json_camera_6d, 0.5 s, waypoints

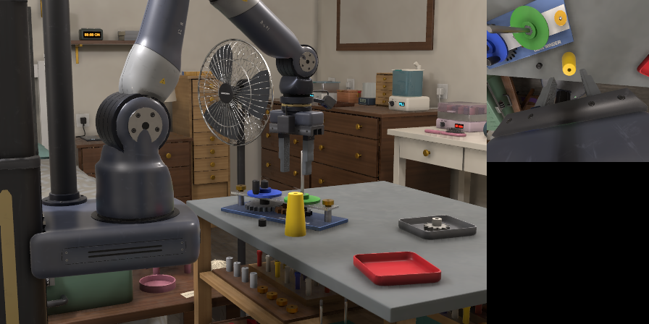R 111 12 1492, 0 99 15, 74 10 -67, 48. Base. Camera 389, -1 -99 -16
{"arm": {"position": [0.111, 0.012, 1.492], "rotation": [0.674, -0.107, 0.731, 0.739, 0.099, -0.666], "gripper": 0.048}, "base": [0.000, 0.000, 0.000]}

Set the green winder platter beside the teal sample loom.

{"arm": {"position": [0.133, -0.016, 1.587], "rotation": [0.631, 0.241, 0.737, 0.740, 0.098, -0.665], "gripper": 0.048}, "base": [0.000, 0.000, 0.000]}
